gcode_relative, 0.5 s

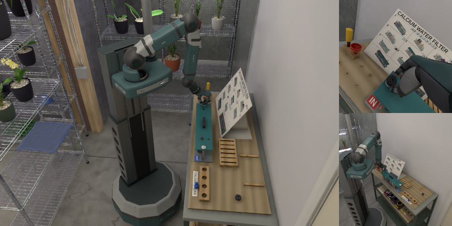R 193 402 139, -11 10 -99, 52 85 3, 10, tips 5 30 123, 16 66 126, 7 44 70. Base. Camera 1232 -623 1236, -63 45 -63, 60 80 -3

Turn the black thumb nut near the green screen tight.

G91 G1 X0.0 Y0.0 Z0.0 A0.0 B0.0 C0.0 S18.8
M100 (thumb) -0.2 -5.6 1.4
M100 (index) -0.7 5.8 0.6
